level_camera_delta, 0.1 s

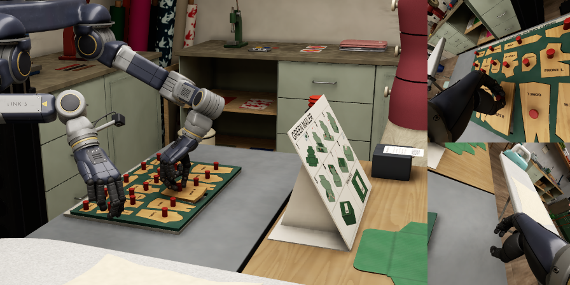R -234 500 1171, 0 100 0, 63 0 -78, 30, tips 15 24 124, 24 69 125, 6 69 125, -10 40 66, -22 39 60. L -102 565 1492, 14 99 -1, 96 -13 26, 6, tips 15 -35 124, 23 -53 125, 6 -59 125, -10 -40 63, -22 -40 57. Base. Camera 612, 0 29 96, 100 1 0

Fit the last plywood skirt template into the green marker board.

R500500500500500500501t500500500i500500500m500500500r500500500l500500500 L503508502495500510494t500497499i500501499m500502499r500500500l500500500
